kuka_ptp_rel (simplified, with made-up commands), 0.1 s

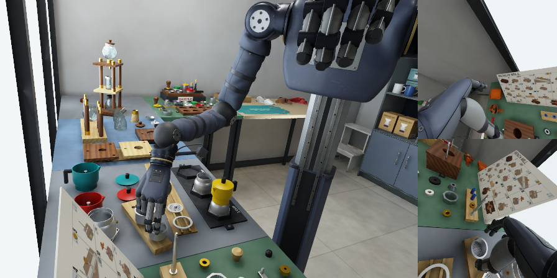R joints -3 17 3 94 34 -59 -30, 474 -281 82, 0 0 -100, 92 40 0, 62, tips 15 8 125, 24 85 126, 6 85 125, -10 40 66, -21 39 60. L joints 88 16 -63 84 51 -97 56, 630 39 536, 0 0 -100, -100 0 0, 96, tips 15 12 123, 21 -106 124, 4 -106 125, -13 -107 122, -28 -104 102. Torso joints 900. Base. Camera 949 86 538, -83 -43 -35, -50 86 11

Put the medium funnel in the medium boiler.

R: PTP_REL {A1 0.01, A2 -0.06, A3 -0.18, A4 -1.48, A5 0.36, A6 1.33, A7 -0.81}
R: GRIP(61.8)
L: PTP_REL {A1 0.01, A2 -0.01, A3 0.00, A4 0.05, A5 0.00, A6 -0.04, A7 0.04}
